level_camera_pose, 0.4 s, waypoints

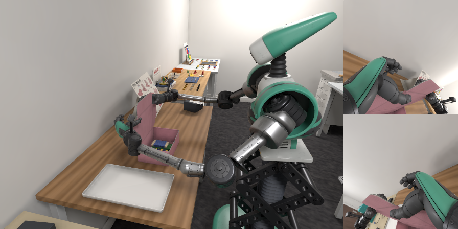R -131 419 1136, -24 0 -97, -97 1 24, 76, tips 15 2 125, 21 93 126, 4 92 125, -12 93 122, -28 94 108. L -189 419 910, 25 0 97, 97 0 -25, 75, tips 15 -3 125, 21 -92 125, 4 -93 125, -12 -93 122, -28 -94 108. Base. Camera 1437, 0 40 92, 100 -1 0
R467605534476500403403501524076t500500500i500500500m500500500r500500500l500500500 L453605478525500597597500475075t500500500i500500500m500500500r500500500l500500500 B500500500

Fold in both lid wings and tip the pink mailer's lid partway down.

R465605528474500403403501525066t500505500i500496500m500494501r500495500l500496502 L454605484524500597597500476066t500494500i500504500m500503500r499506500l500504501
